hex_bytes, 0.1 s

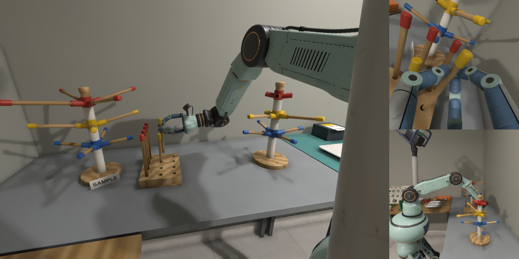R -141 233 703, -98 15 -14, -14 3 99, 10, tips 0 -16 148, 9 7 148, -9 7 147. Base. Camera 401, -1 33 95, 100 2 0

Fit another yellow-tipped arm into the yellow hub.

83987C6EF7ED70E8CEFFF800800800800800800800800800800800800
